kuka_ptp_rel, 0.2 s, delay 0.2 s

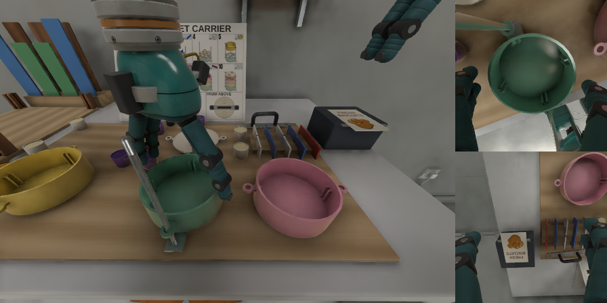R joints 100 79 -80 115 106 -87 -33, 404 -248 224, 0 0 -100, 0 100 0, 126, tips 0 -75 146, 12 74 147, -12 74 147. L joints 87 46 -81 117 -96 81 -30, 355 69 77, 0 0 -100, -50 -87 0, 126, tips 0 75 145, 12 -74 147, -12 -74 146. Torso joints 483. Base. Head 0 37. Camera 195 0 232, 80 0 -60, 0 -100 0

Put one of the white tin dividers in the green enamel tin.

R: PTP_REL {A1 0.18, A2 0.12, A3 0.11, A4 0.12, A5 0.05, A6 -0.09, A7 0.09}
L: PTP_REL {A1 1.91, A2 0.24, A3 0.79, A4 -1.37, A5 2.22, A6 0.62, A7 0.12}
L: GRIP(126.0)
